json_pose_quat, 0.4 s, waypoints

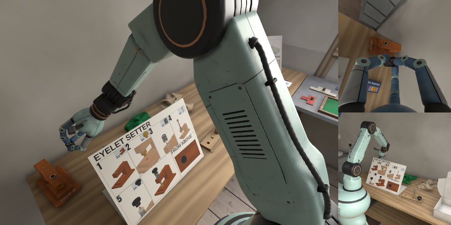R 574 168 1062, 39 64 -66, 92 -22 33, 14, tips 0 -21 146, 6 4 140, -15 10 146. Base. Camera 78 218 1503, 53 -56 -64, -72 -69 1
{"arm": {"position": [0.574, 0.168, 1.062], "rotation": [0.117, -0.672, -0.614, -0.396], "gripper": 0.014, "thumb": [0.000, -0.021, 0.146], "index": [0.006, 0.004, 0.140], "middle": [-0.015, 0.010, 0.146]}, "base": [0.000, 0.000, 0.000]}

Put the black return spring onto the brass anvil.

{"arm": {"position": [0.600, 0.239, 0.994], "rotation": [0.141, -0.608, -0.670, -0.402], "gripper": 0.000, "thumb": [0.000, -0.010, 0.141], "index": [0.005, 0.004, 0.140], "middle": [-0.008, -0.003, 0.140]}}
